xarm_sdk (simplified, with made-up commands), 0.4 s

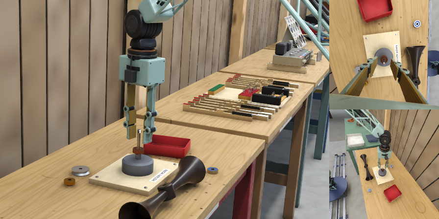R 825 -392 1003, 0 0 -100, -96 27 0, 52. Camera 145 1085 1514, 36 -90 -26, -92 -39 5
arm.set_servo_cartesian([824.9, -392.4, 1002.8, 179.8, 0.0, -105.7])
arm.set_gripper_position(253)

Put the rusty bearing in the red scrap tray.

arm.set_servo_cartesian([825.9, -392.5, 956.2, 180.0, 0.0, -105.7])
